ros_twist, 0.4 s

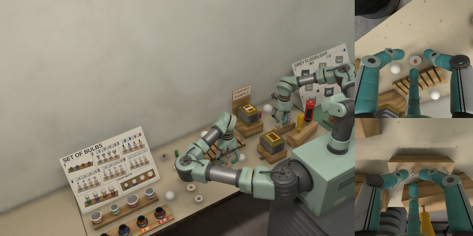R 556 -236 95, 0 1 -100, -51 -86 -1, 21, tips 0 -19 146, 16 9 146, -16 9 146. L 429 201 149, 0 0 -100, 0 100 0, 38, tips 0 27 147, 23 -14 147, -24 -13 147. Base. Camera -520 794 1344, 72 -28 -63, -44 -89 -12

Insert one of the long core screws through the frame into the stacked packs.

right_twist: {linear: {x: 0.000, y: 0.002, z: -0.016}, angular: {x: 0.00, y: 0.00, z: 0.00}}
right_gripper: {position: 0.021}
right_thumb: {thumb_x: 0.000, thumb_y: 0.000, thumb_z: 0.000}
right_index: {index_x: 0.000, index_y: 0.000, index_z: 0.000}
right_middle: {middle_x: 0.000, middle_y: 0.000, middle_z: 0.000}
left_twist: {linear: {x: 0.000, y: 0.000, z: 0.000}, angular: {x: 0.00, y: 0.00, z: 0.00}}
left_gripper: {position: 0.038}
left_thumb: {thumb_x: 0.000, thumb_y: 0.000, thumb_z: 0.000}
left_index: {index_x: 0.000, index_y: 0.000, index_z: 0.000}
left_middle: {middle_x: 0.000, middle_y: 0.000, middle_z: 0.000}
cmd_vel: {linear: {x: 0.000, y: 0.000}, angular: {z: 0.000}}
